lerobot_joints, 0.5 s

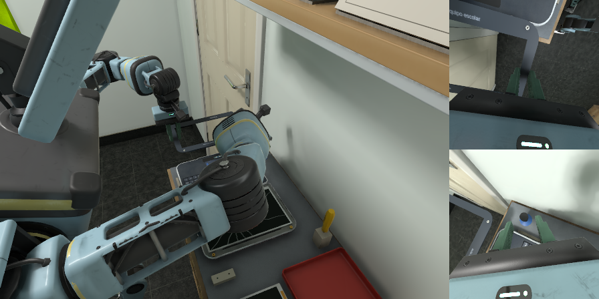R joints 125 -1 -109 74 -109 44 55, 622 136 92, 52 38 -76, 57 -82 -2, 46. L joints 106 69 -77 133 -90 95 -27, 370 294 89, 0 0 -100, -100 0 0, 17. Torso joints 410. Base. Camera 290 -484 663, 24 72 -65, 94 -35 -3
{"right_j1.pos": 124.5, "right_j2.pos": -1.4, "right_j3.pos": -109.3, "right_j4.pos": 73.8, "right_j5.pos": -109.0, "right_j6.pos": 44.3, "right_j7.pos": 55.1, "right_grip.pos": 42, "left_j1.pos": 106.0, "left_j2.pos": 69.5, "left_j3.pos": -77.3, "left_j4.pos": 133.1, "left_j5.pos": -90.4, "left_j6.pos": 94.9, "left_j7.pos": -26.7, "left_grip.pos": 16, "t1.pos": 409.9, "forward.pos": 0.0, "left.pos": 0.0, "turn_left.pos": 0.0}

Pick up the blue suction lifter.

{"right_j1.pos": 119.3, "right_j2.pos": -5.4, "right_j3.pos": -110.1, "right_j4.pos": 64.5, "right_j5.pos": -109.0, "right_j6.pos": 41.5, "right_j7.pos": 50.8, "right_grip.pos": 42, "left_j1.pos": 106.0, "left_j2.pos": 69.5, "left_j3.pos": -77.3, "left_j4.pos": 133.2, "left_j5.pos": -90.4, "left_j6.pos": 94.9, "left_j7.pos": -26.6, "left_grip.pos": 0, "t1.pos": 409.9, "forward.pos": -0.1, "left.pos": -0.1, "turn_left.pos": 0.0}
